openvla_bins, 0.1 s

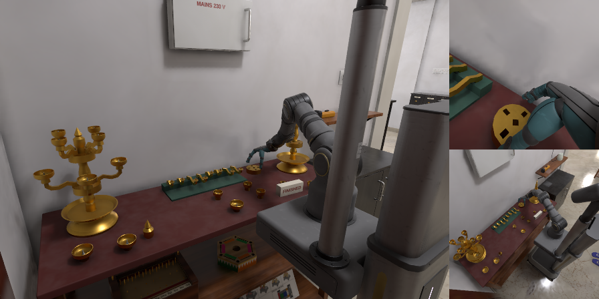R 148 71 1302, -36 93 9, -57 -29 77, 81, tips 12 -9 104, 20 85 106, 5 89 105. Base. Camera 523, 1 -95 -32

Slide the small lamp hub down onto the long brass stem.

128 133 130 129 128 128 255 128 128 128 128 128 128 128 128 128 128 128 128
